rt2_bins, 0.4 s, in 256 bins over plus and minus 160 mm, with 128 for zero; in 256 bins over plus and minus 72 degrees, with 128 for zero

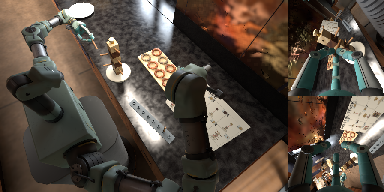R 520 -164 1428, 68 37 -64, -73 23 -64, 33, tips 0 -25 146, 21 12 147, -21 13 147. L 335 534 1166, 30 -92 -25, -90 -18 -41, 5, tips 0 9 145, 9 -6 146, -10 -6 145. Base. Camera 174 -362 1888, 27 42 -87, 84 -54 1

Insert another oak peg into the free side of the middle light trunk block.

0 128 128 128 128 128 128 196 128 128 128 128 128 128 128 128 128 176 114 96 124 132 130 255 128 128 128 128 128 128 128 128 128 128 128 128
